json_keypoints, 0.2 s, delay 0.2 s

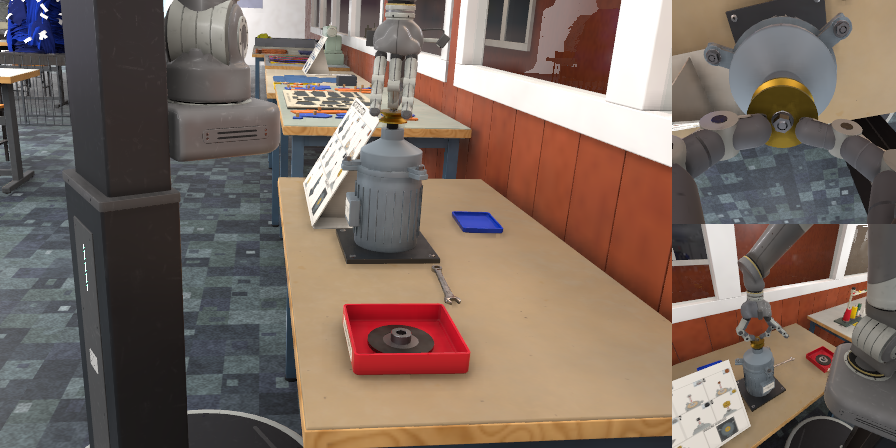R 478 4 313, 0 0 -100, -68 -73 0, 18, tips 0 -22 158, 30 117 163, 0 19 160, -30 120 161. Base. Camera -400 -1036 488, 55 78 -31, 82 -57 4
{"arm": {"points": [478.3, 4.0, 432.6, 491.2, 17.7, 312.6, 465.4, -9.8, 312.6], "thumb": [0.0, -22.0, 158.1], "index": [30.3, 117.3, 163.5], "middle": [0.0, 19.0, 160.3], "ring": [-30.3, 119.8, 161.3]}, "base": [0.0, 0.0, 0.000]}

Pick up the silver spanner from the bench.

{"arm": {"points": [478.4, 4.1, 436.5, 491.7, 18.3, 316.5, 465.1, -10.1, 316.5], "thumb": [0.0, -22.1, 158.1], "index": [30.3, 125.3, 156.1], "middle": [0.0, 19.9, 160.3], "ring": [-30.3, 124.4, 157.4]}, "base": [0.1, 0.0, 0.000]}
